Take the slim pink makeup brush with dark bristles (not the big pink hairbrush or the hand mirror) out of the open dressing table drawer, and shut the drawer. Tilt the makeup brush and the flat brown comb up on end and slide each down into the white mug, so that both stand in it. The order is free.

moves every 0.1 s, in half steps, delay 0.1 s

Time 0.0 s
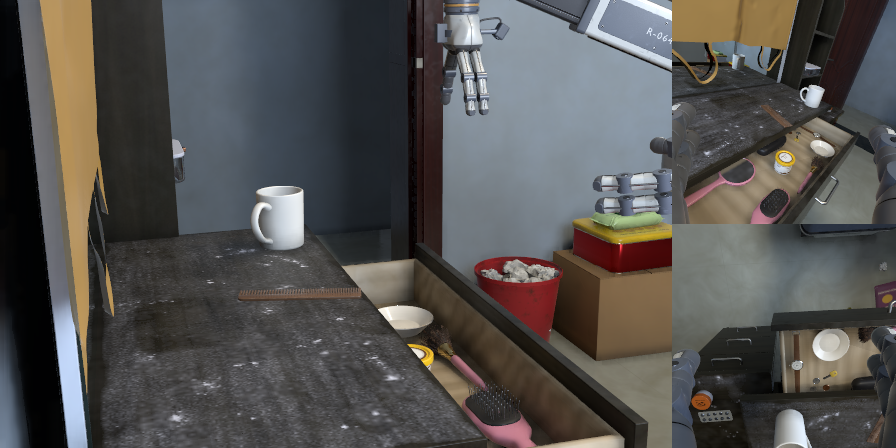C515 R554552640501600500522500402126t500425646i512574647m488574647e576500636 L575550477424507564563483576126t500575645i512426647m488426647e636545459

R502498501 L502498501
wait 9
R500504500 L500502500
R500516500e500518500 L500516500e500518500
R502534501e500536500 L502534501e500536500
R502546501e502546501 L502546501e502546501
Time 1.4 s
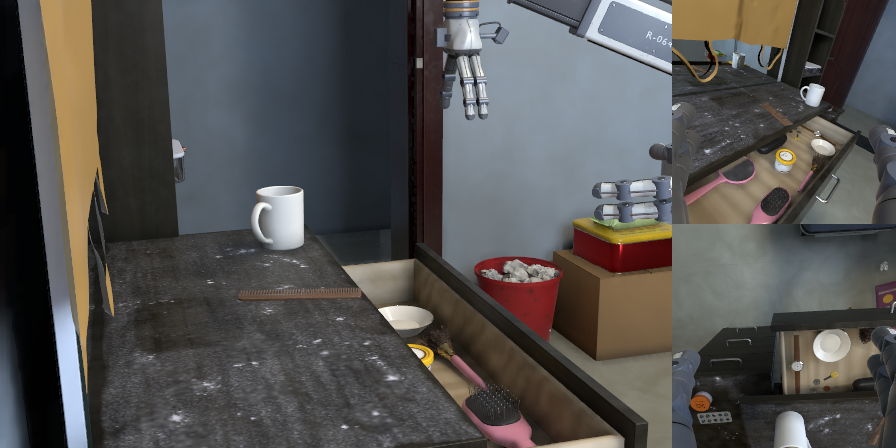C515 R554555639501600500522500402126t500425646i512574647m488574647e576502636 L575553477424507564563483576126t500575645i512426647m488426647e636546459

R502544501e502544501 L502544501e500544500
R502536501e500538500 L502536501e500540500
R502532501e500536500 L502532501e500536500
R502524501e500530500 L502524501e500530500
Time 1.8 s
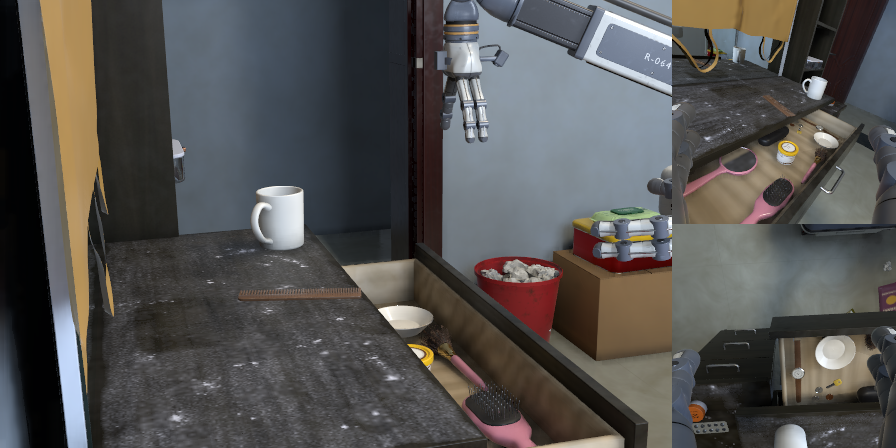C515 R554564640501600500522500402126t500425646i512574647m488574647e576511636 L575562477424507564563483576126t500575645i512426647m488426647e636556459

R502512501 L500510500
hold
hold
hold
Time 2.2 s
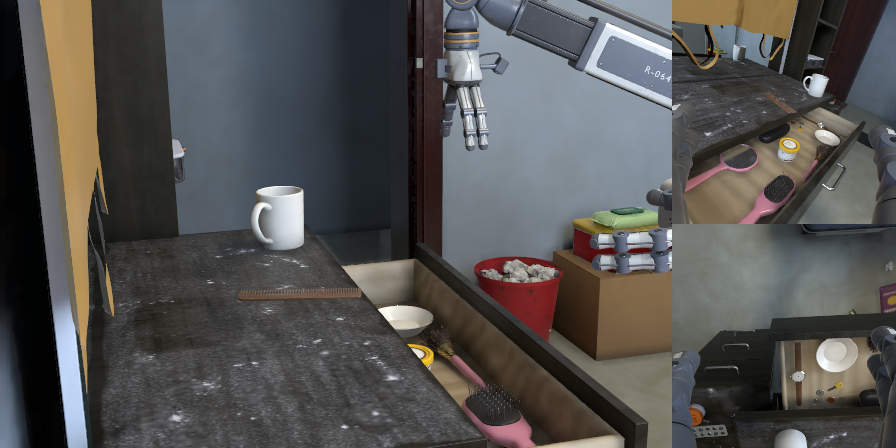C515 R554567640501600500522500402126t500425646i512574647m488574647e576515636 L575564477424507564563483576126t500575645i512426647m488426647e636559459

R500498500
R498498499t500505500i500495500m500495500
R491500490499500502500t500512500i500488500m500488500
R482504480498498506500
R466508462498498510500t500510499i500490499m500490499
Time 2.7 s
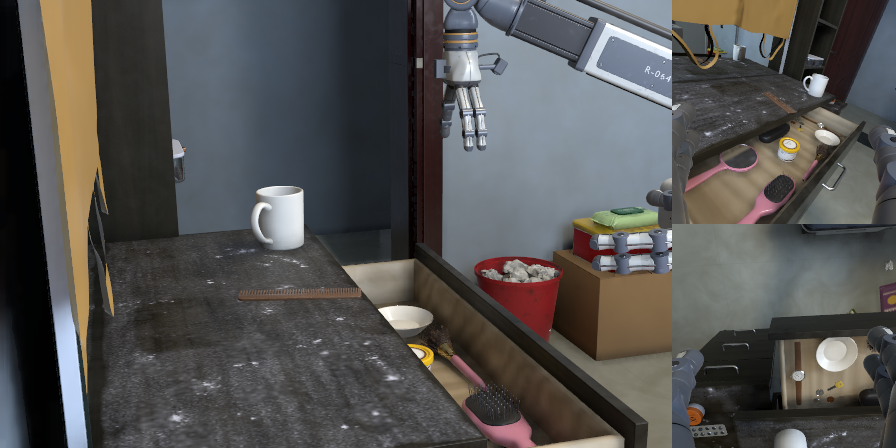C515 R553567639500600500522500402121t500430646i512568647m488568647e576515636 L575564477424507564563483576126t500575645i512426647m488426647e636559459

R452512450497498514500t500507499i500489499m500489499
R439514438495498517500t500506500i500489500m500489500
R435516432494496519500t500506500i500488500m500488500
R432520429494496519500t500506500i500487497m500487497
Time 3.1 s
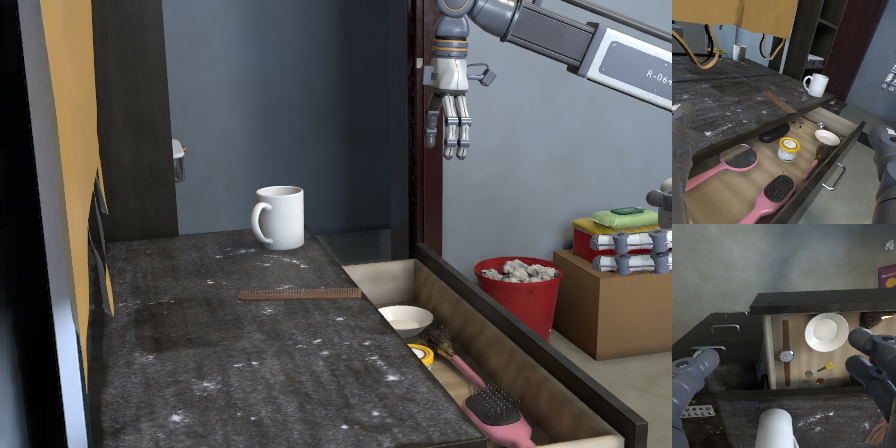C515 R543570628491600498523500403096t500441645i512554646m488554646e572518629 L575564477424507564563483576126t500575645i512426647m488426647e636559459

R432520429494498519500t500507500i500488494m500488494
R432520429494498519500t500508500i500487488m500487488
R432522429494496519500t500509499i500495493m500495493
R432522429494496519500t500509495i500496493m500496493
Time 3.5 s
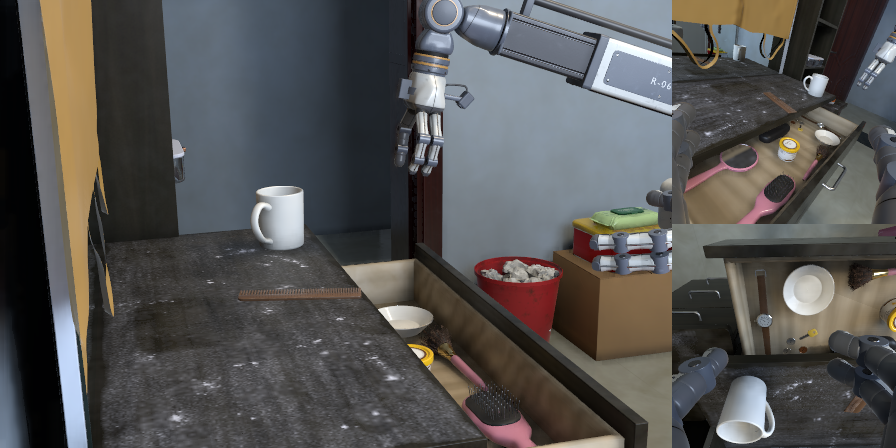C515 R528574613479597494526499403073t500449645i512538641m488538641e565522618 L575564477424507564563483576126t500575645i512426647m488426647e636559459

R434524429494496519500t500510492
R433524431494496519500t500508492i500498497m500498497
R433526431494496519500t500505493
R433526431494498519500t500503494
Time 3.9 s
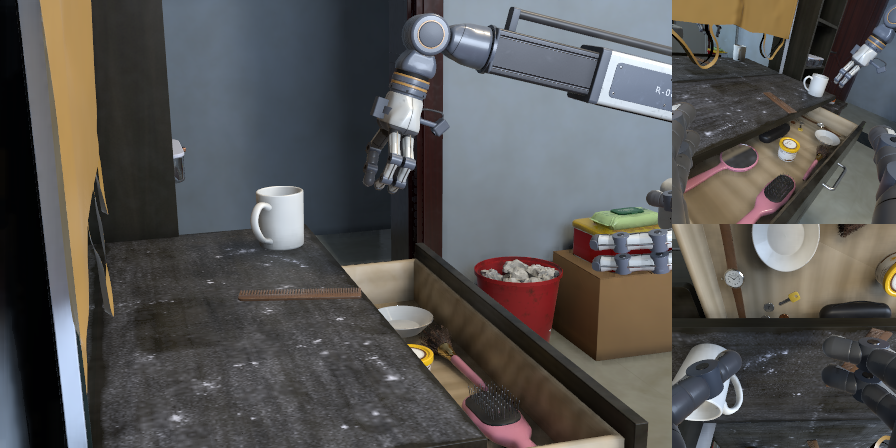C515 R513580598466594489529499404056t500461639i512534634m488534634e558528607 L575564477424507564563483576126t500575645i512426647m488426647e636559459

R433528431494498519500t500502499i500499500m500499500
R433530431494496519500t500503502i500497499m500497499
R433532431494496519500t500501499i500501500m500501500
R434536434493496521500i500501500m500501500
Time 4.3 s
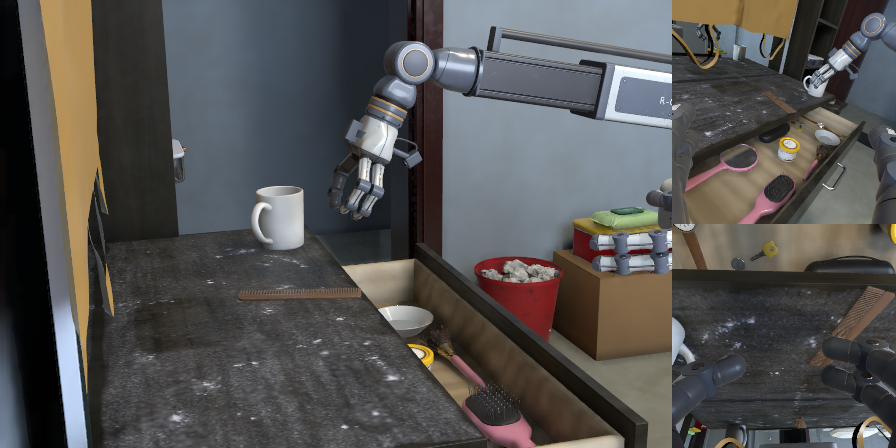C515 R499586582455588485531500405052t500465635i512533633m488533633e550536597 L575564477424507564563483576126t500575645i512426647m488426647e636559459

R437540437493496521500
R447542446494498519500
R457540456496498516500
R471532471495498511500
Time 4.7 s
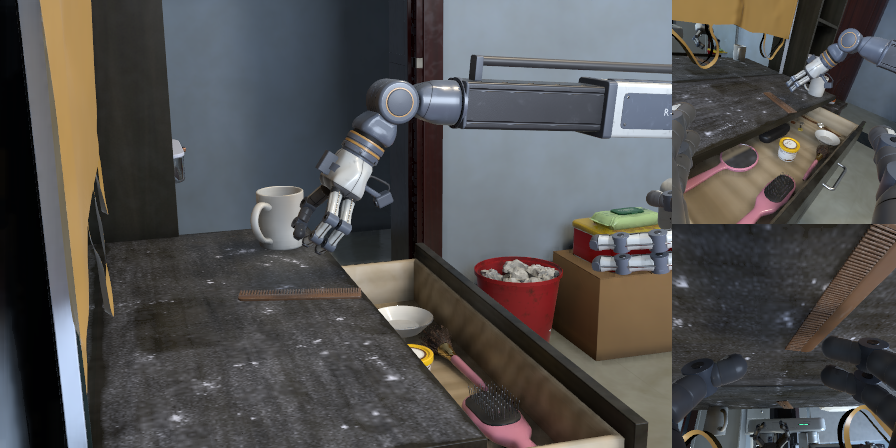C515 R485595569444581480533500406051t500465633i512534633m488534633e543547587 L575564477424507564563483576126t500575645i512426647m488426647e636559459

R485522485497498507500
R495510496
R500502500
hold
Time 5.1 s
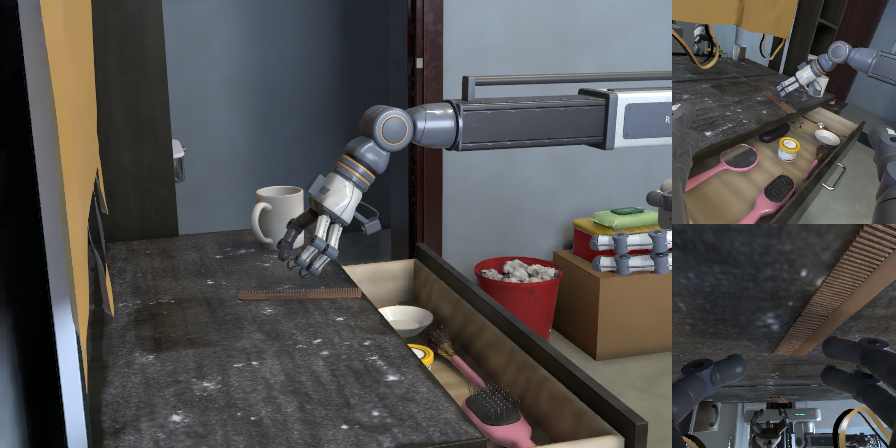C515 R481600564440577478534500406052t500465633i512534633m488534633e541553584 L575564477424507564563483576126t500575645i512426647m488426647e636559459

hold
hold
hold
R501494503
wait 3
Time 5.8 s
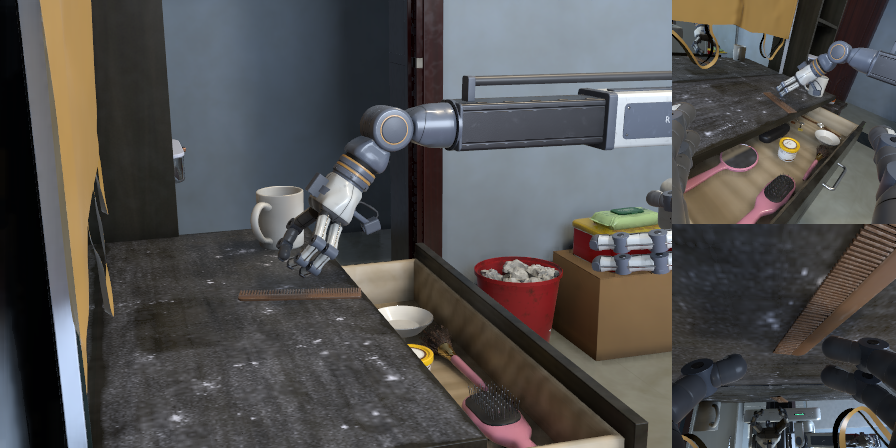C515 R481600564440577478534500406052t500465633i512534633m488534633e541553584 L575564477424507564563483576126t500575645i512426647m488426647e636559459

R502500501
R504504502499500502500
R504506502
R504506502
R504506502
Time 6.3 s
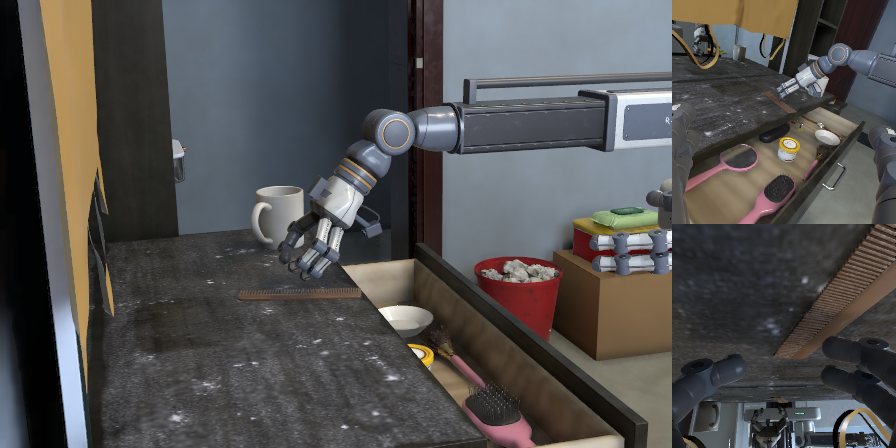C515 R481602564439577478534500406052t500465633i512534633m488534633e542554585 L575564477424507564563483576126t500575645i512426647m488426647e636559459

R504506502
R502506501
R502506501
R502506501
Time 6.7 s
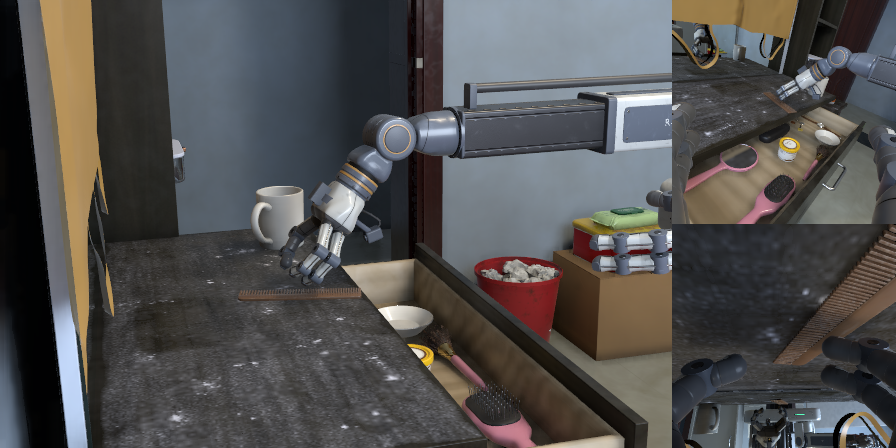C515 R481604564439576478534500406052t500465633i512534633m488534633e542556585 L575564477424507564563483576126t500575645i512426647m488426647e636559459

R502508501
R502508501
R502508501
R502506501
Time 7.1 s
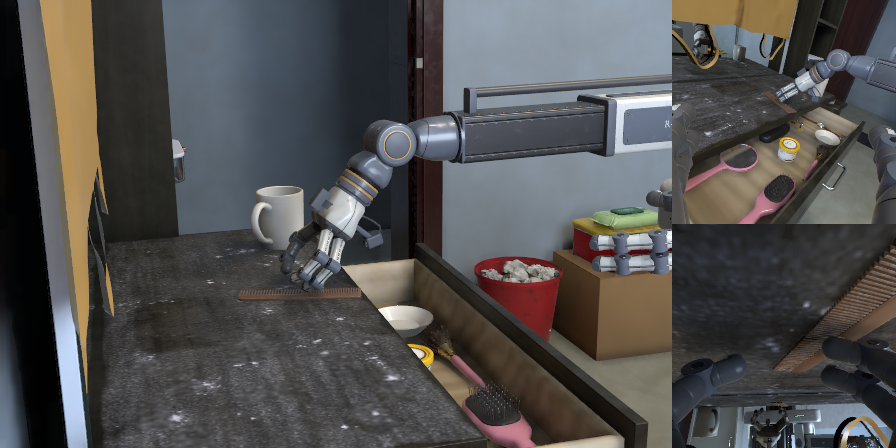C515 R482605564439576478534500406052t500465633i512534633m488534633e542558585 L575564477424507564563483576126t500575645i512426647m488426647e636559459

R502496501
hold
hold
hold
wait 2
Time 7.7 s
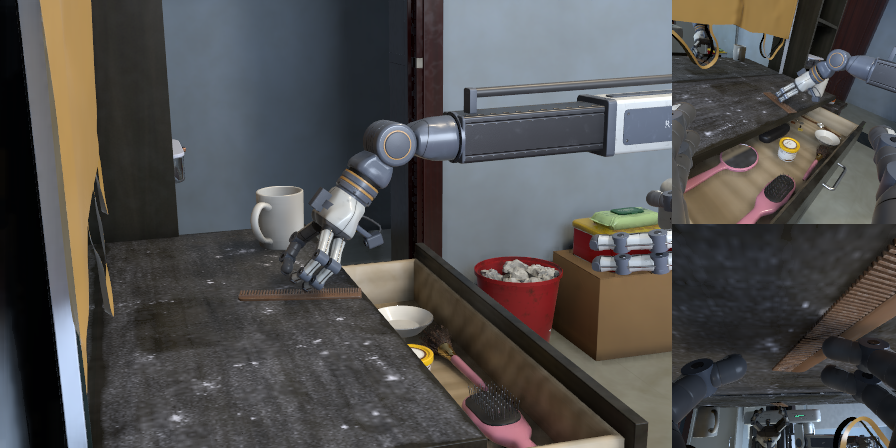C515 R482605564439576478534500406052t500465633i512534633m488534633e542558585 L575564477424507564563483576126t500575645i512426647m488426647e636559459

R501498503
R503500508
R508500516502502496500
R517502531503504493500
R525502545504504491500
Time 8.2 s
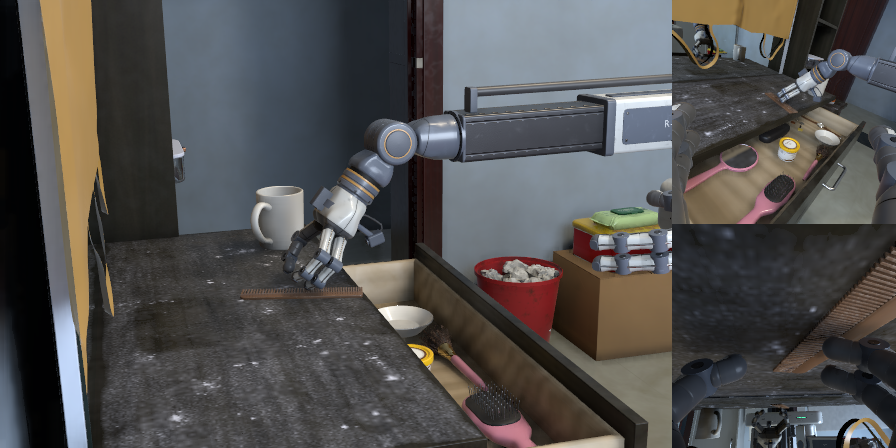C515 R483606566441578479533500406052t500465633i512534633m488534633e543558586 L575564477424507564563483576126t500575645i512426647m488426647e636559459

R528500557505506489500
R531500562503508486500
R533500561503508486500
R530500553505506487500i500500501
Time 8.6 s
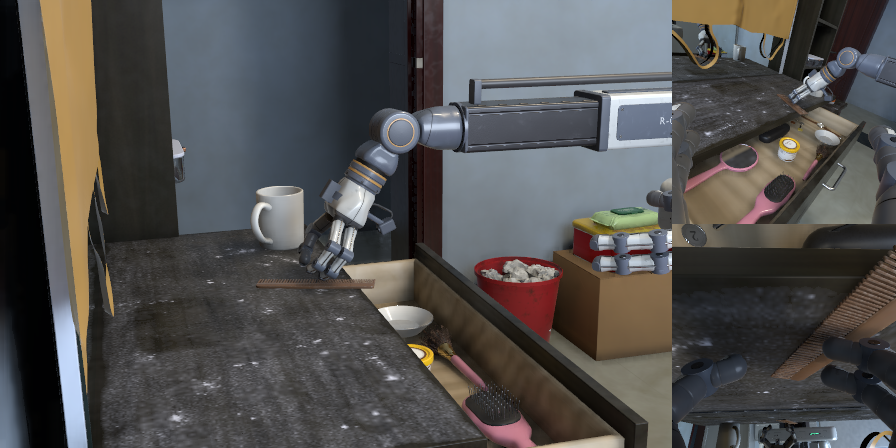C515 R489606578447583483529499404052t500465633i512534633m488534633e545555593 L575564477424507564563483576126t500575645i512426647m488426647e636559459

R522500541504504491500
R513500527502502494500
R507500514502502496500
hold
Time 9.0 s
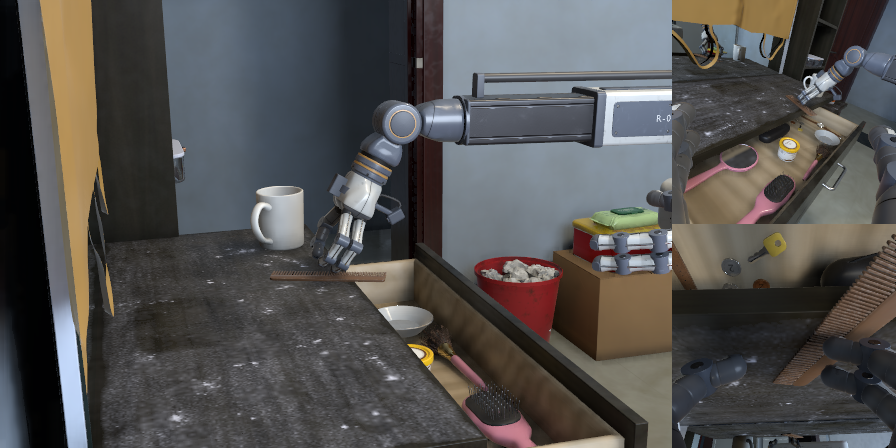C515 R493606586451586486526499403052t500465633i512534633m488534633e547554598 L575564477424507564563483576126t500575645i512426647m488426647e636559459

hold
R504496495502504494500t500501499i500499500m500499499
R512490492502510486500t500501498i500499499
R525480482502518475500
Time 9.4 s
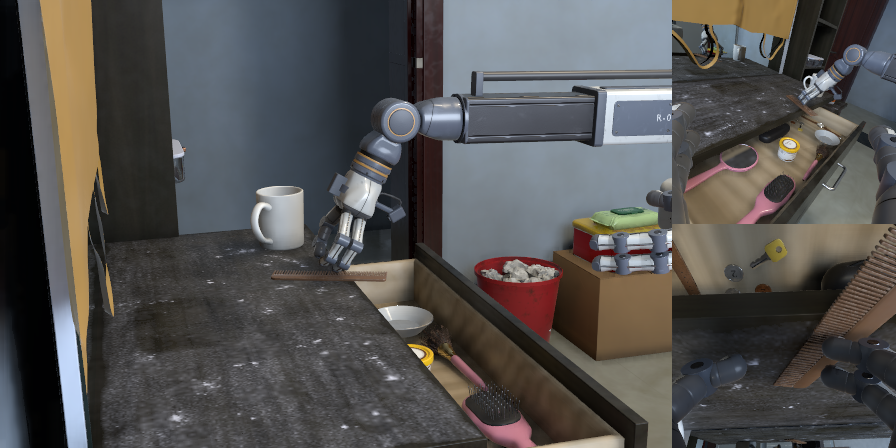C515 R494606585454588488524499403051t500465632i512534633m488533633e546553598 L575564477424507564563483576126t500575645i512426647m488426647e636559459

R537474474502528464500
R545478464503534456500
R548486463503536451500
R541498469503530456500
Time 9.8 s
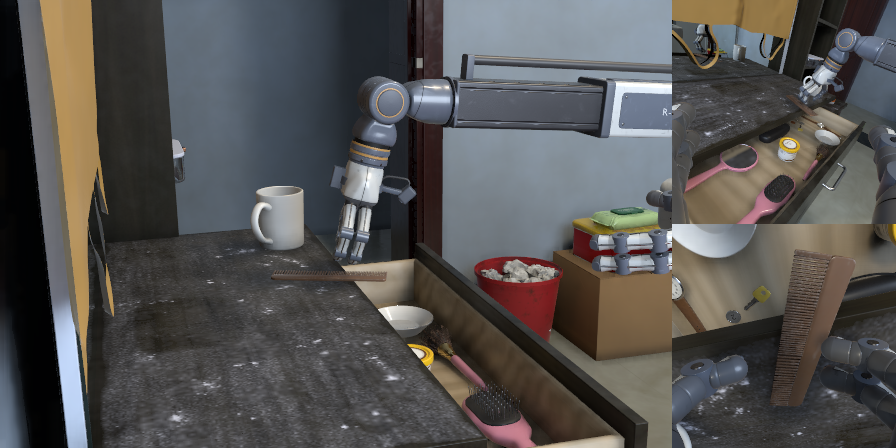C515 R502602580478597497502498400050t500466631i512533632m488533632e541545589 L575564477424507564563483576126t500575645i512426647m488426647e636559459

R530508480501524466500
R518512488500516478500
R509510495500508489500
R503504499500502496500
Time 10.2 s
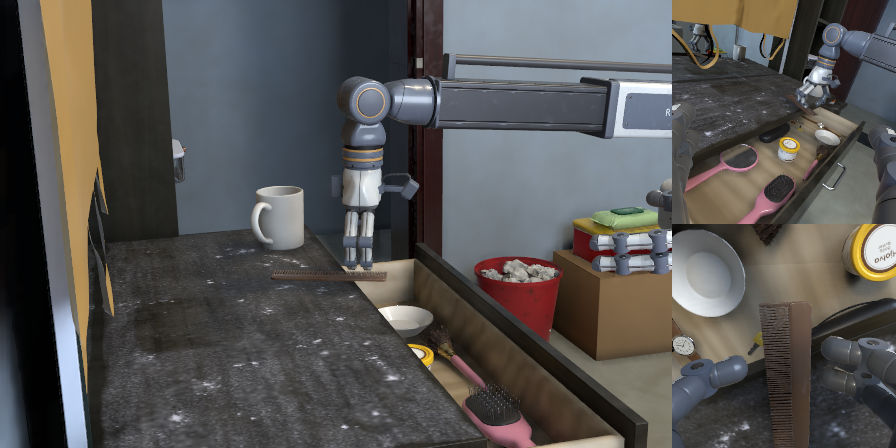C515 R508604576498600500486500401050t500466631i512533632m488533632e533544583 L575564477424507564563483576126t500575645i512426647m488426647e636559459

hold
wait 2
R502500501
R500504500
R498506499
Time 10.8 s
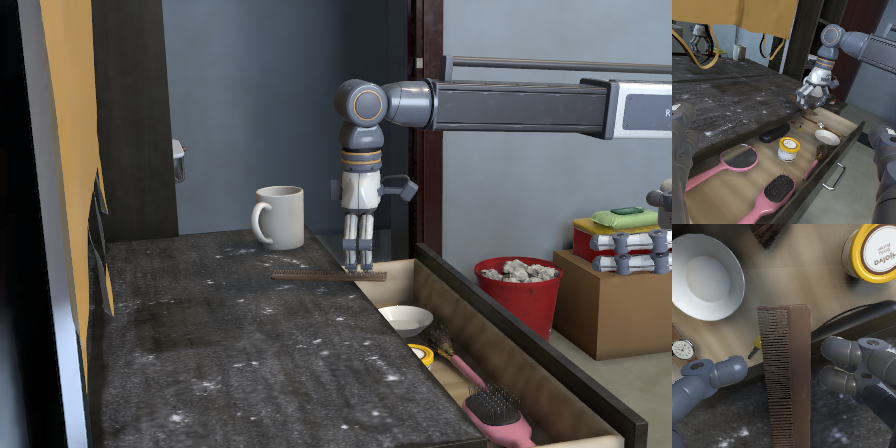C515 R508605576500600500486500401050t500466631i512533632m488533632e532545582 L575564477424507564563483576126t500575645i512426647m488426647e636559459

R498506499
R500506500
R500506500
R500506500
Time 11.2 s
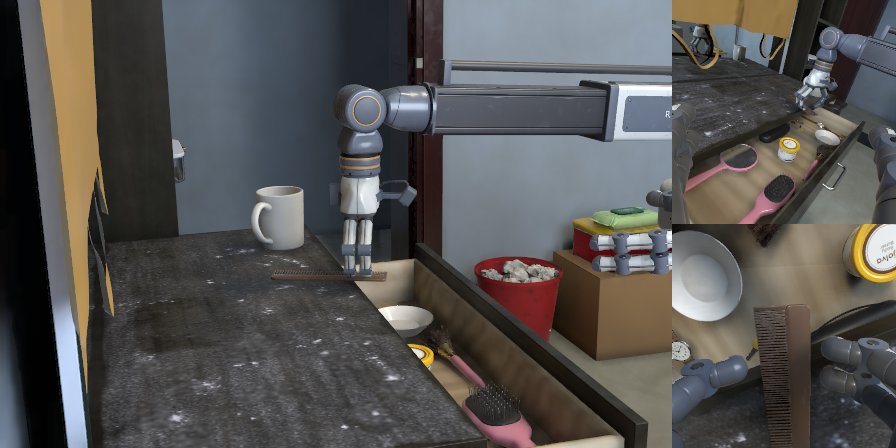C515 R507607575500600500486500401050t500466631i512533632m488533632e531547582 L575564477424507564563483576126t500575645i512426647m488426647e636559459

R500508500500502500500
R502508501
R502508501
R502506501
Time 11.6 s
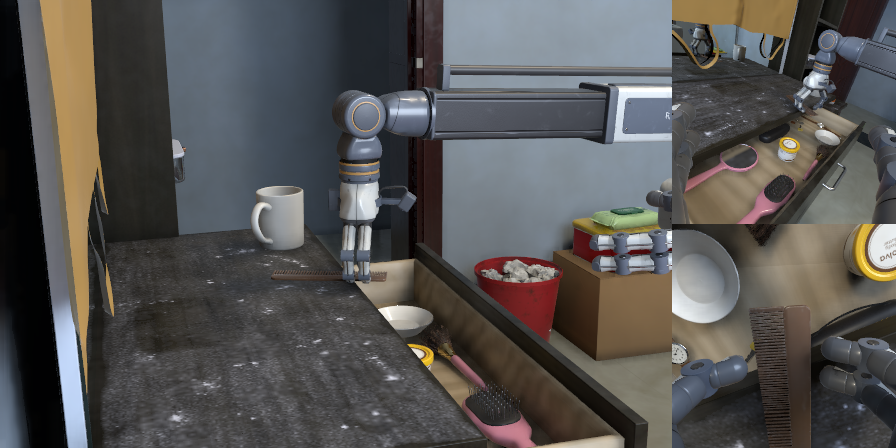C515 R507609575500600500485500401050t500466631i512533632m488533632e531548582 L575564477424507564563483576126t500575645i512426647m488426647e636559459

R502496501
hold
hold
hold
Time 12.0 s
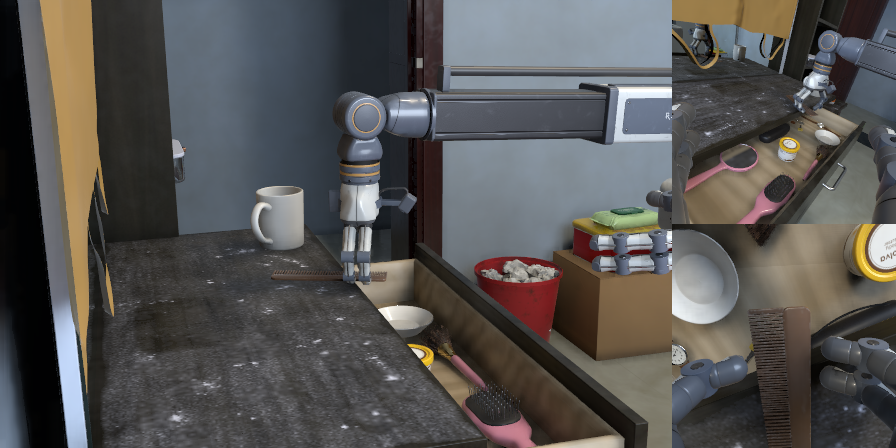C515 R507609575500600500485500401050t500466631i512533632m488533632e531549582 L575564477424507564563483576126t500575645i512426647m488426647e636559459

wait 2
Rt500502499i500497499m500497499
Rt500504499i500495499m500495499
Ri500495499
Rt500503500i500497499m500497499
Rt500503500i500494499m500494499
Rt500507500
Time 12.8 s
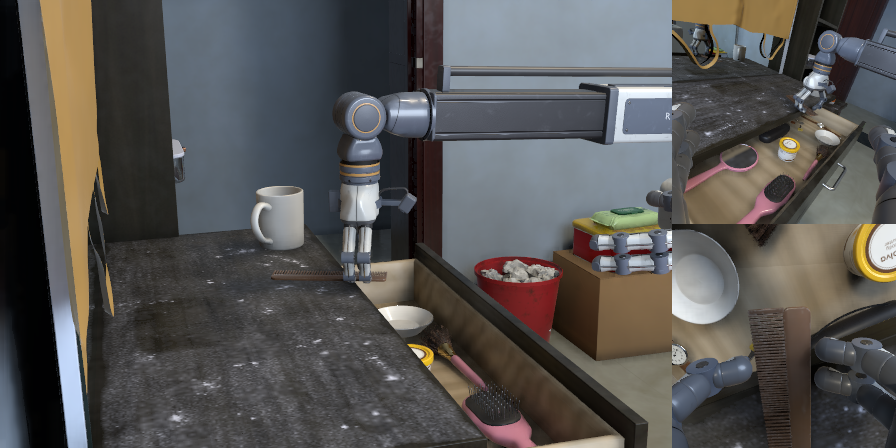C515 R507609575500600500485500401042t500470630i512529631m488528631e531549582 L575564477424507564563483576126t500575645i512426647m488426647e636559459

Rt500506500i500495500m500495500
Rt500504500i500495500m500495500
Rt500499499i500499500m500499500
Rt500502497i500497498m500497498
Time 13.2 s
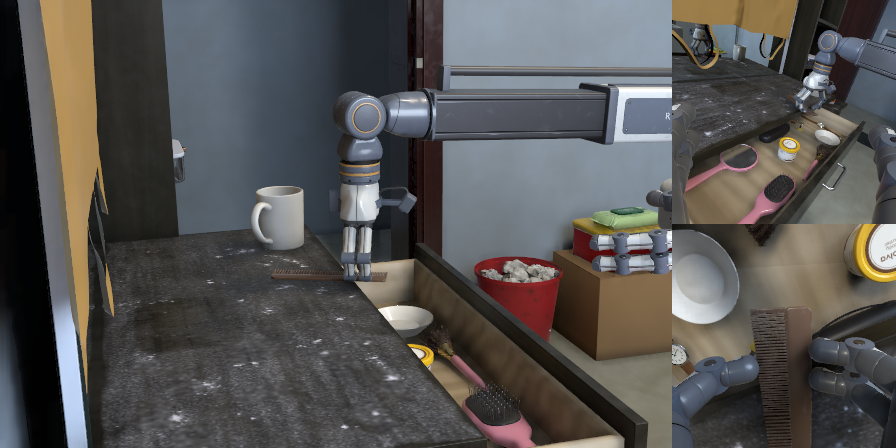C515 R507609575500600500485500401033t500474630i512524631m488524631e531549582 L575564477424507564563483576126t500575645i512426647m488426647e636559459

R501500503t500506496i500495497m500495497
Ri500494497m500494497
Rt500509497i500493498m500493498
R500500500
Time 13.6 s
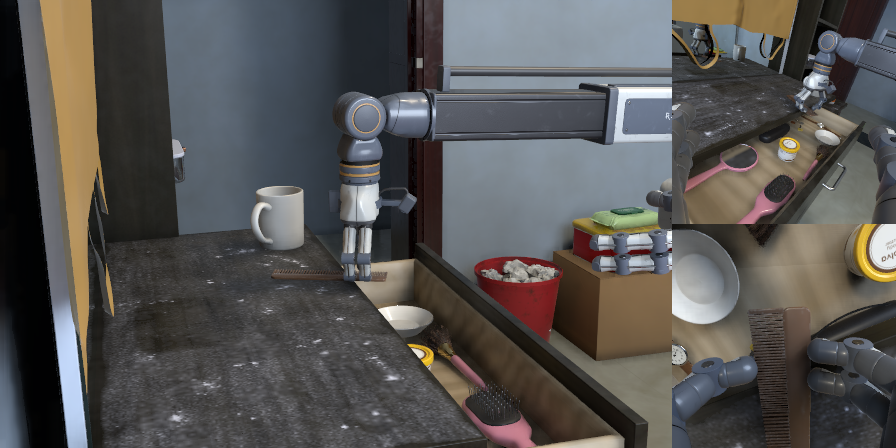C515 R507609575500600500485500401033t500473629i512523630m488524630e531549582 L575564477424507564563483576126t500575645i512426647m488426647e636559459

hold
hold
hold
hold
R502496501
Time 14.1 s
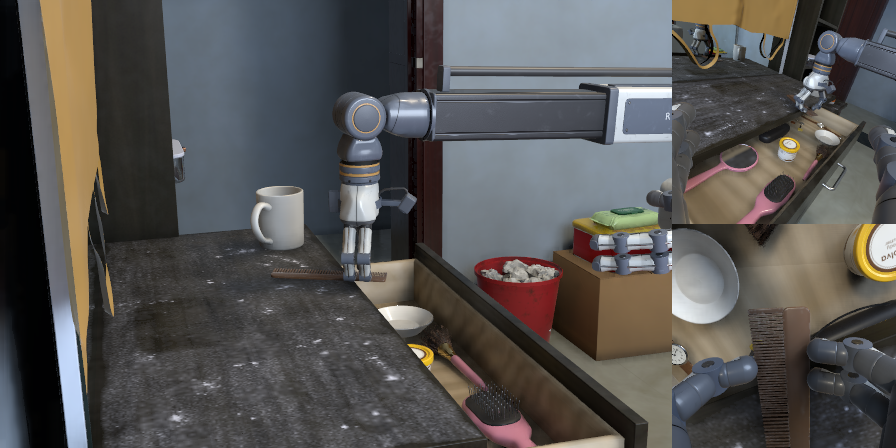C515 R507609575500600500485500401033t500473630i512523631m488523630e531549582 L575564477424507564563483576126t500575645i512426647m488426647e636559459

R504492502
R506484502
R507470503498502499500
R510450506491508496500
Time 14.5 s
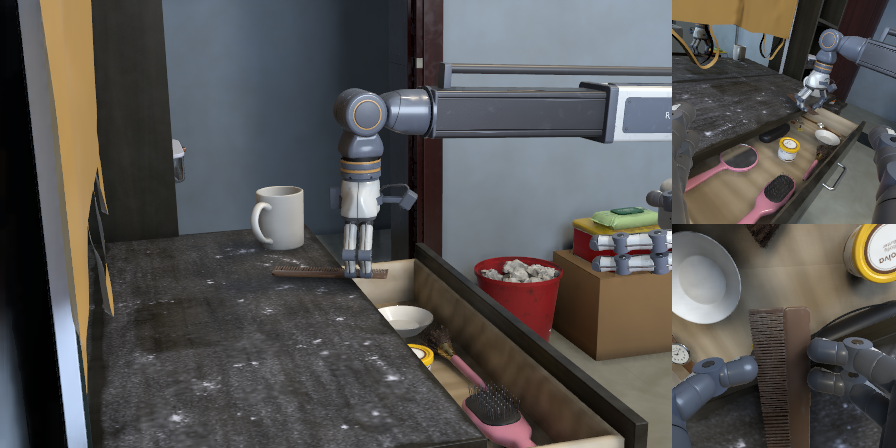C515 R508607575500600500485500401033t500473630i512523631m488524631e532548582 L575564477424507564563483576126t500575645i512426647m488426647e636559459

R514428512479518493500
R515408521464534487500
R513394531453548483500
R506388544444556479500
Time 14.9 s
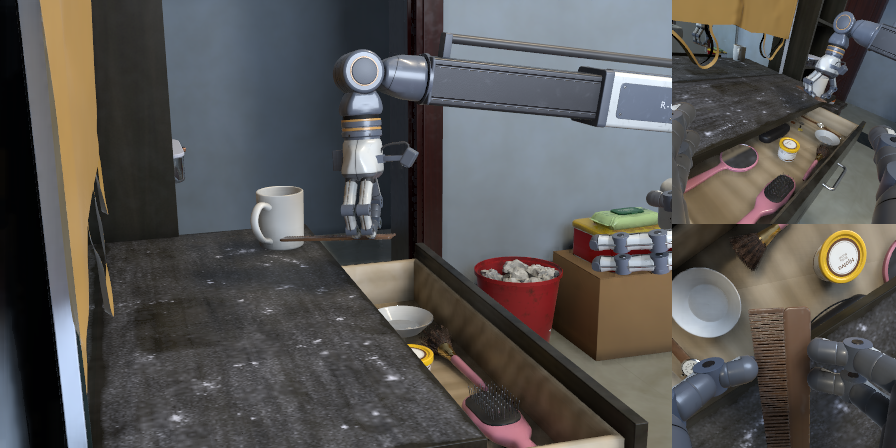C515 R510591578505598481466484407033t500473630i512524631m488524631e532537591 L575564477424507564563483576126t500575645i512426647m488426647e636559459

R499388554440558477500
R489396564440558477500
R480404574439558479500
R470414583437560479500
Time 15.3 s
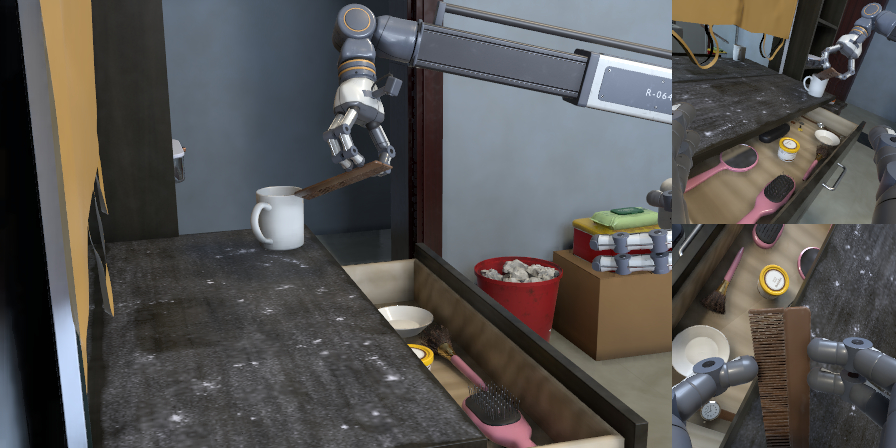C515 R509569588502581441429460442033t500473630i512524631m488524631e532525620 L575564477424507564563483576126t500575645i512426647m488426647e636559459

R462422588437560479500
R452434590438560477500
R445446592437560479500
R438458591437560479500
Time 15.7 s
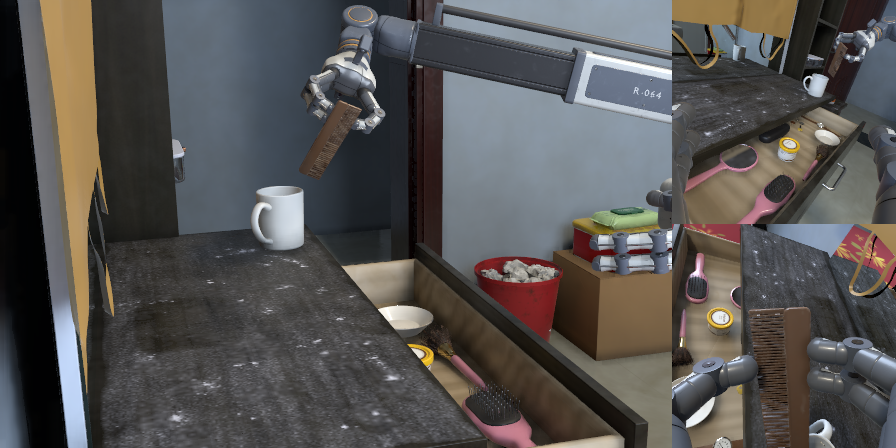C515 R500553606481549415408460498033t500473630i512524631m488523631e535526649 L575564477424507564563483576126t500575645i512426647m488426647e636559459

R433470589437562479500
R428484574439560479500
R431496558445554482500
R445506534459542485500
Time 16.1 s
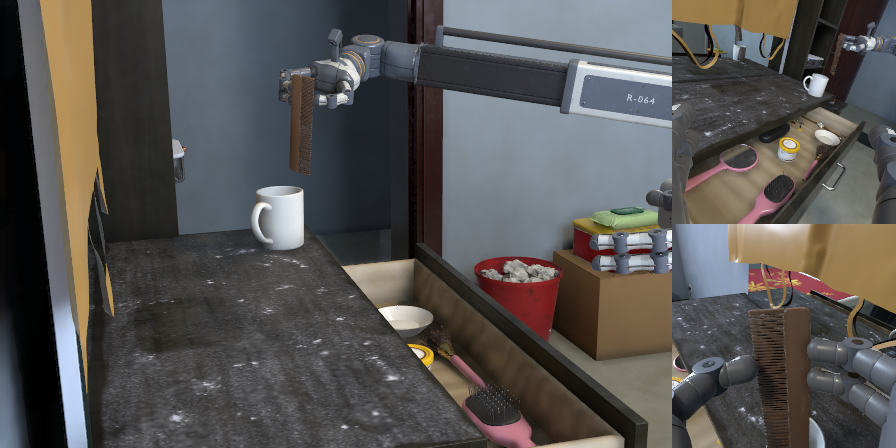C515 R484547622449517416414485549033t500473630i512524631m488523631e539537665 L575564477424507564563483576126t500575645i512426647m488426647e636559459

R463508515473528491500
R481504503486514497500
hold
hold
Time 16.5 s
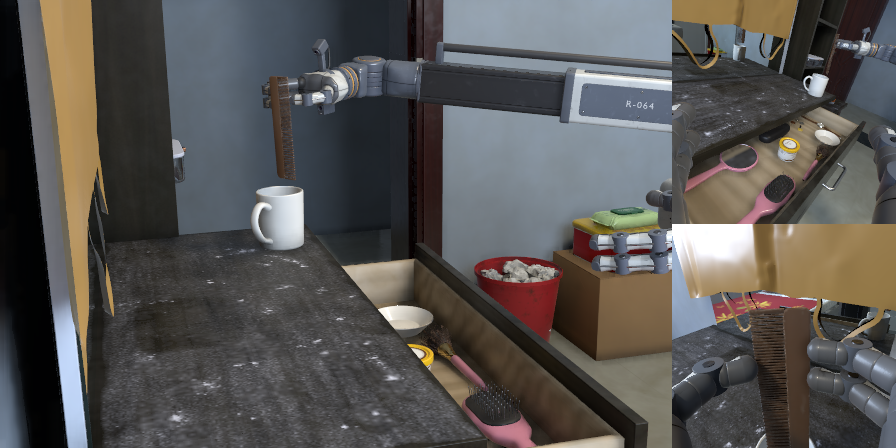C515 R477548626436507424423500564033t500473630i512524631m488524631e539545665 L575564477424507564563483576126t500575645i512426647m488426647e636559459

R503498499500502500500
hold
hold
hold
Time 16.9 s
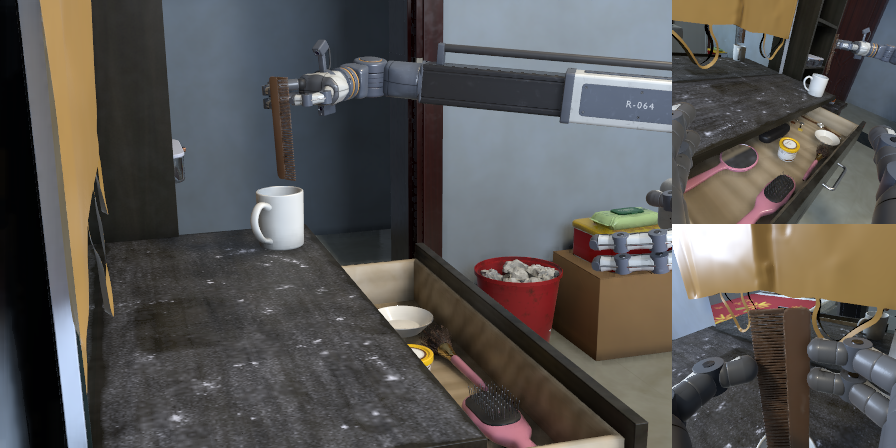C515 R477548625435507424424500565033t500473630i512524631m488524631e540545664 L575564477424507564563483576126t500575645i512426647m488426647e636559459

hold
hold
R503498499
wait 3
R499500493
R496506488
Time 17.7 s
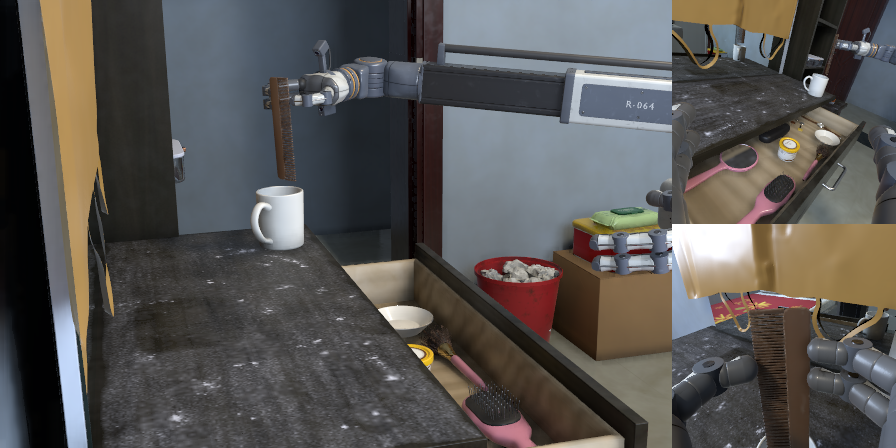C515 R477548625435507424424500565033t500473630i512524631m488524631e540545664 L575564477424507564563483576126t500575645i512426647m488426647e636559459

R494518482503500499500
R491528479
R491540479
R491548485
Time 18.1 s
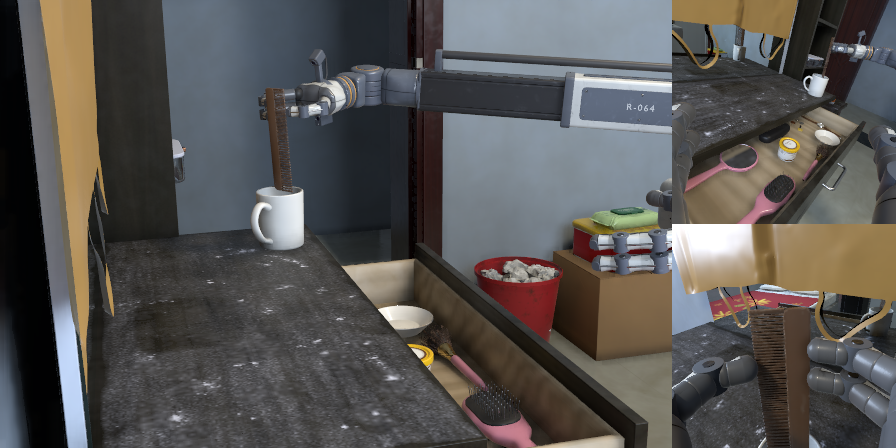C515 R475553621435508424424500565033t500473630i512524631m488524631e539548661 L575564477424507564563483576126t500575645i512426647m488426647e636559459

R493552491
R493554491
R492552488
R492550488
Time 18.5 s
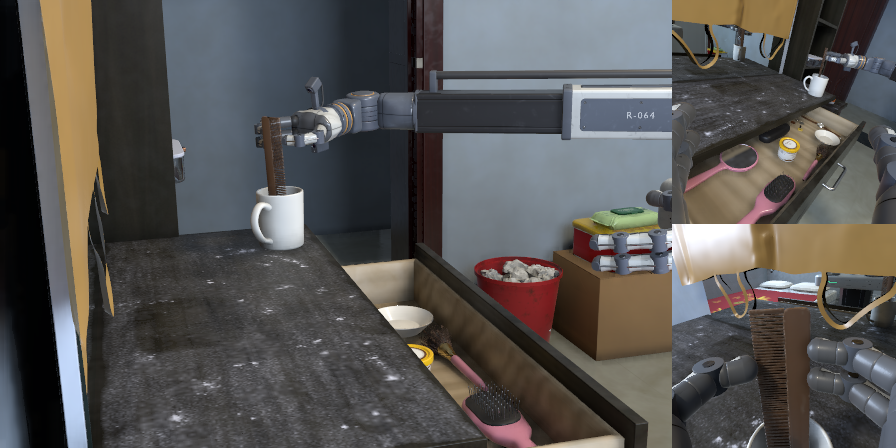C515 R473565619435508424424500565033t500473630i512524631m488524631e537558659 L575564477424507564563483576126t500575645i512426647m488426647e636559459

R493540491
R496532494
R499518497
R501510498
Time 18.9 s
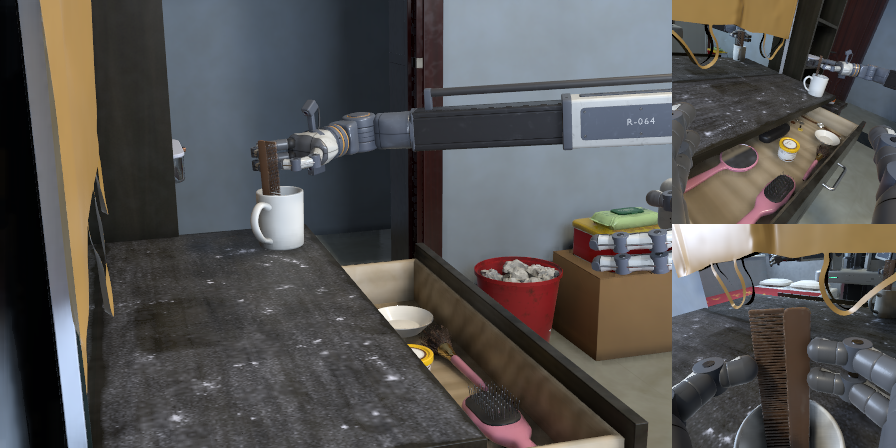C515 R472574617435508424424500565033t500473630i512524631m488524631e535566657 L575564477424507564563483576126t500575645i512426647m488426647e636559459

R500506500
hold
hold
R502500501
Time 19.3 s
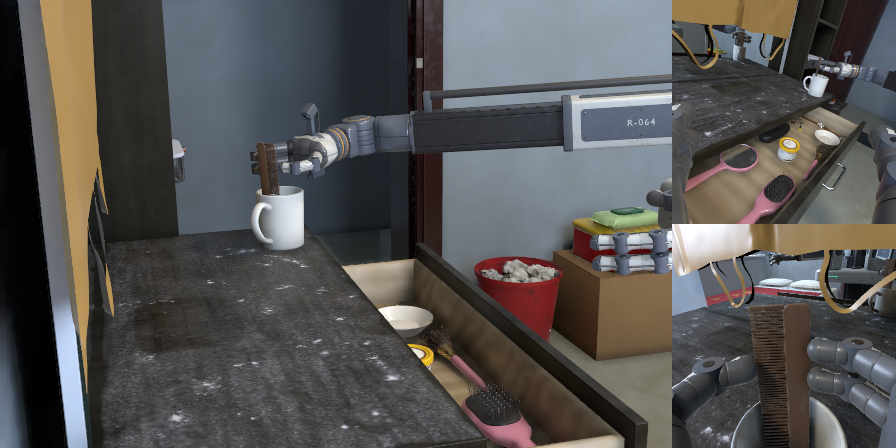C515 R471574617435508424424500565033t500473630i512524631m488524631e535567657 L575564477424507564563483576126t500575645i512426647m488426647e636559459

Rt500506498i500494498m500494498
Rt500502499i500498499m500498499
Rt500499500i500501500m500501500
Rt500498500i500503500m500503500
Rt500496500i500504500m500504500
Rt500492501i500509501m500509501
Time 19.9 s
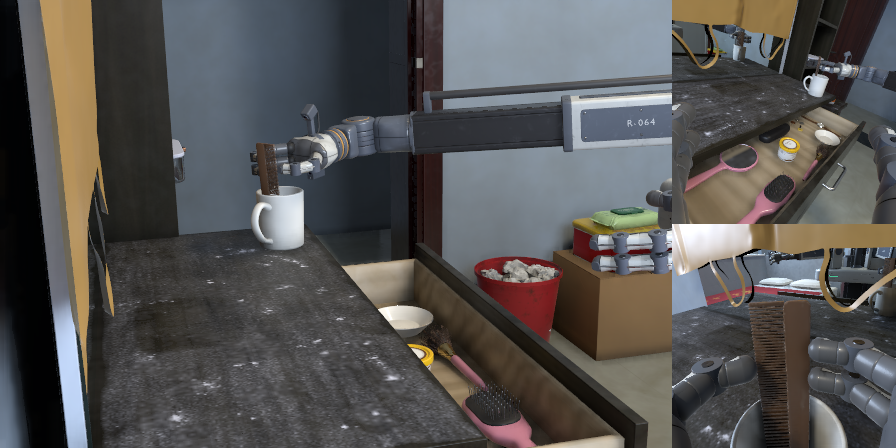C515 R471575617435508424424500565035t500472630i512525631m488525631e535567657 L575564477424507564563483576126t500575645i512426647m488426647e636559459

Rt500493503i500510504m500510504
hold
hold
hold
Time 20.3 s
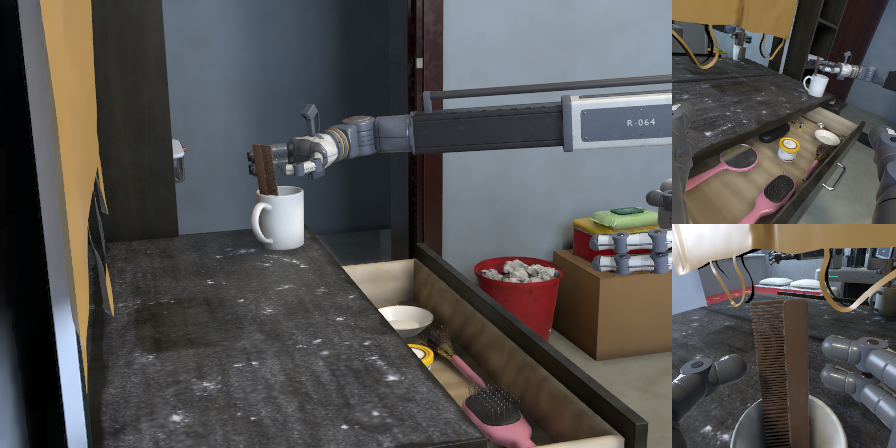C515 R471575617435508424424500565053t500465633i512535635m488535635e535567657 L575564477424507564563483576126t500575645i512426647m488426647e636559459

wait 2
R510494508t500499501
R517490518502498501500
R532486526510496506500
R546486525524492516500
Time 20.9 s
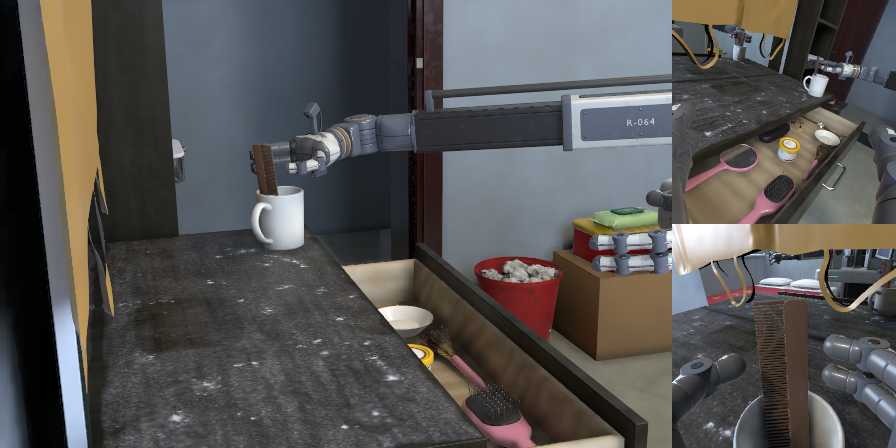C515 R473574618436508424424499565054t500464634i512535635m488535635e536567658 L575564477424507564563483576126t500575645i512426647m488426647e636559459

R557494508544484529500
R561504488562474539500
R561514467570466544500
R558522453573458548500
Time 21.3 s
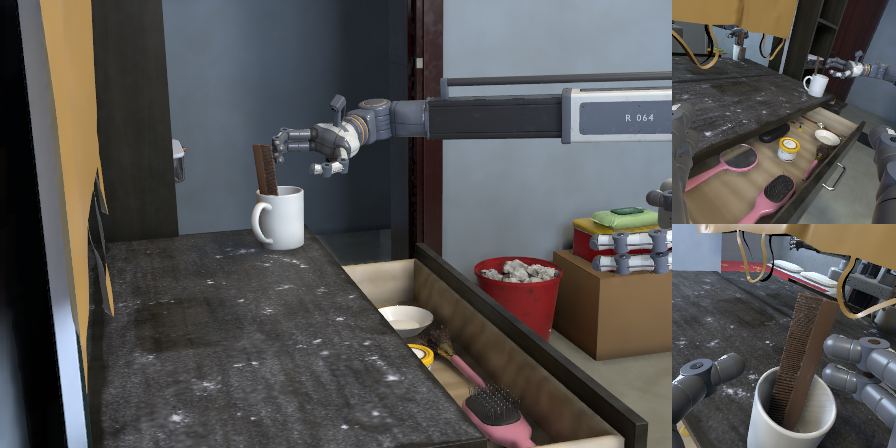C515 R484574620442520421421466551054t500464634i512535635m488535635e543561661 L575564477424507564563483576126t500575645i512426647m488426647e636559459

R555526445573450549500
R554530442571444549500
R551530439567440547500
R551532439562436545500
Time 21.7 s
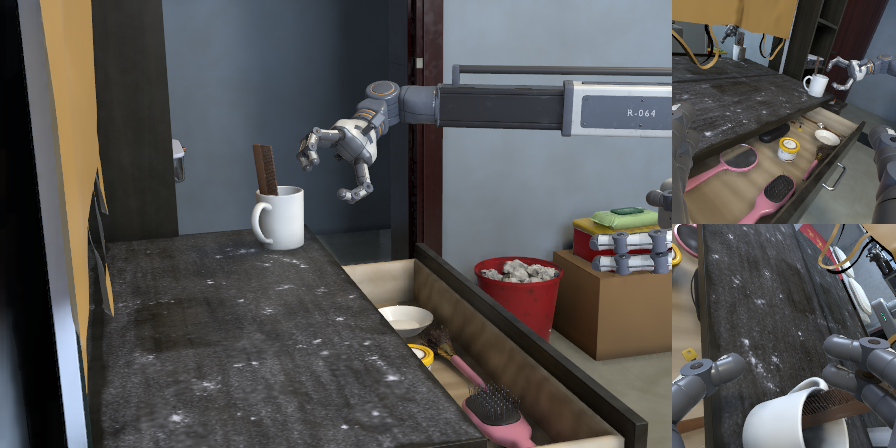C515 R496580609458543420433426495054t500464634i512535635m488535635e546554652 L575564477424507564563483576126t500575645i512426647m488426647e636559459

R549532438559430542500
R547532437557426541500
R546534437551422538500
R546536437548418535500
